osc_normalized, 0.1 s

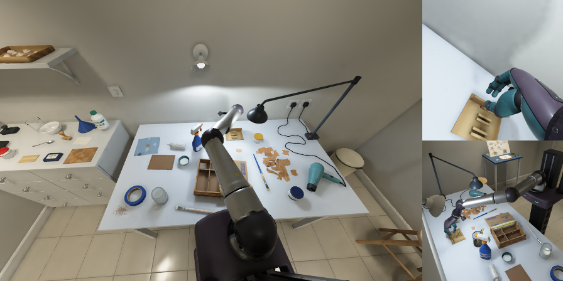R 788 -169 106, -1 0 -100, 99 -15 -1, 13, tips 15 33 125, 24 61 126, 6 61 126, -10 41 66, -21 39 59. Base. Camera 20 137 848, 64 -14 -76, -21 -98 0

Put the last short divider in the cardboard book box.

[-0.002, -0.031, -0.040, 0.000, 0.000, 0.000, 0.72, 0.000, 0.000, 0.000, 0.000, 0.000, 0.000, 0.000, 0.000, 0.000, 0.000, 0.000, 0.000, 0.000, 0.000, 0.000, 0.000, 0.000, 0.000]
